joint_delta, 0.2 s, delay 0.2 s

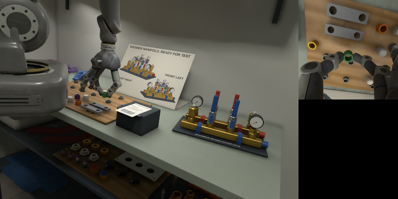R joints -15 23 38 131 -35 37 -74, 313 301 75, -1 1 -100, -72 69 2, 18, tips 0 -22 175, 30 99 174, 0 20 177, -30 100 174. Torso joints 755. Camera 172 -561 330, 36 88 -30, 93 -34 12

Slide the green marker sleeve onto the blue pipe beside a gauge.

R649446521480567567348485t500508498i500495502m500489496r500496502
